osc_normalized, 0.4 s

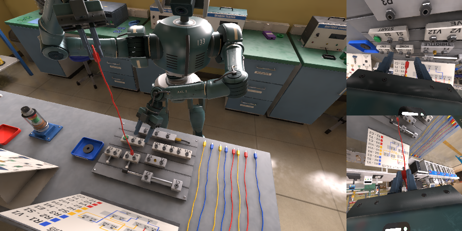R 362 -298 495, 61 22 -76, -35 94 0, 13. L 366 -226 101, 46 -46 -76, 70 71 0, 56. Base. Camera 801 -134 710, -67 8 -74, 11 99 1

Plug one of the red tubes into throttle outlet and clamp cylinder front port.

[0.000, 0.000, 0.000, 0.000, 0.000, 0.000, 1.00, 0.000, 0.000, 0.000, 0.000, 0.000, 0.000, -0.02, 0.000, 0.000, 0.000]
